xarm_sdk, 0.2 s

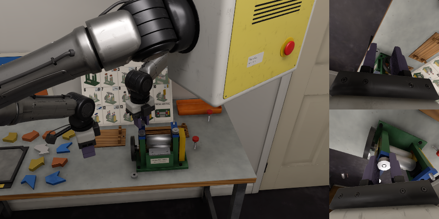R 319 96 179, 0 0 -100, 2 -100 0, 23. L 286 325 189, 0 0 -100, 97 -23 0, 31. Base. Camera -422 521 830, 66 -48 -57, -59 -81 -1
right.set_servo_cartesian([319.1, 95.9, 179.0, 180.0, -0.2, 1.0])
right.set_gripper_position(211)
left.set_servo_cartesian([285.8, 324.5, 189.4, 179.9, 0.1, 76.7])
left.set_gripper_position(280)
base.move(0.0, 0.0, 0.0)

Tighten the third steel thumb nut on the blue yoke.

right.set_servo_cartesian([319.1, 96.1, 179.3, 180.0, -0.2, -24.5])
right.set_gripper_position(3)
left.set_servo_cartesian([286.1, 324.3, 189.3, 179.8, 0.0, 76.8])
base.move(0.0, -0.2, 0.0)
